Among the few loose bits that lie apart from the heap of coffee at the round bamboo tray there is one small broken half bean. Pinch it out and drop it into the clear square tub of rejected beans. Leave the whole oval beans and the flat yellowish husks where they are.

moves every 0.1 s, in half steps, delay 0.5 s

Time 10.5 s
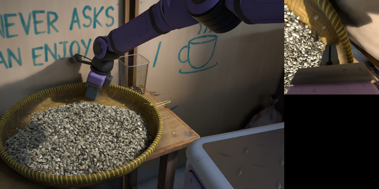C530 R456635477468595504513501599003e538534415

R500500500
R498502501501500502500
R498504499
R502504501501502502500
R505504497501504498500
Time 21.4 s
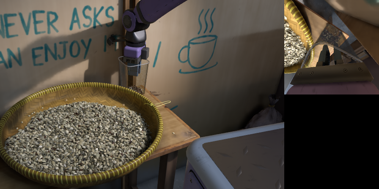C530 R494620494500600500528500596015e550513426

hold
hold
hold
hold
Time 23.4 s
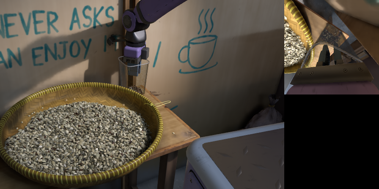C530 R494620494500600500528500596015e550513426

R501416498
R501408498
R502408499
R503418497
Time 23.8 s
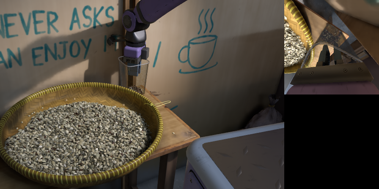C530 R494618494500600500528500596015e551511427

R501434498
R501452498
R501474498
hold
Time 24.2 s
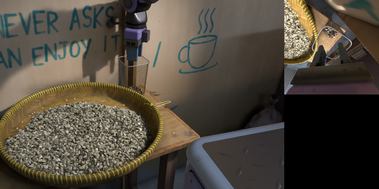C530 R494601494500600500528500596038e553498428

hold
hold
hold
hold
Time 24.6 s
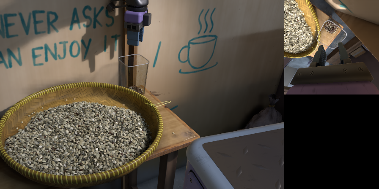C530 R494589494500600500528500596038e555487427

hold
hold
hold
hold
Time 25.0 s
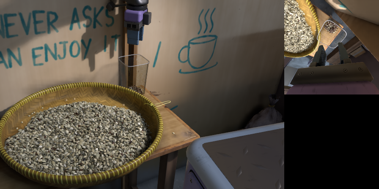C530 R494589494500600500528500596038e555486427

hold
hold
hold
hold
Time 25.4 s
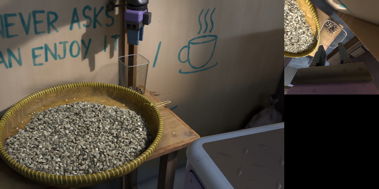C530 R494589494500600500528500596038e555486427

hold
hold
hold
hold
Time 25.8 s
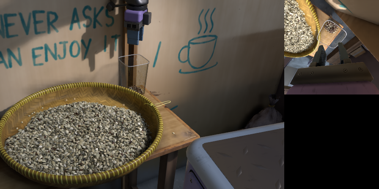C530 R494589494500600500528500596038e555486427

hold
hold
hold
hold
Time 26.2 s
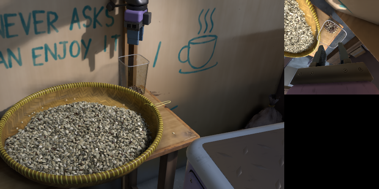C530 R494589494500600500528500596038e555486427

hold
hold
hold
hold
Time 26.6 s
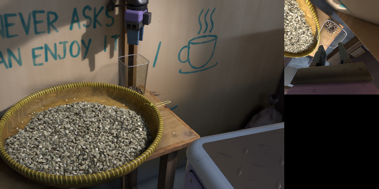C530 R494589494500600500528500596038e555486427

hold
hold
hold
hold
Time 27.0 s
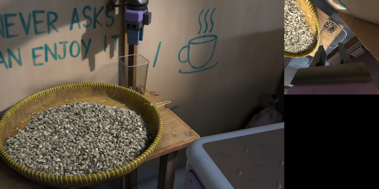C530 R494589494500600500528500596038e555486427

hold
hold
hold
hold
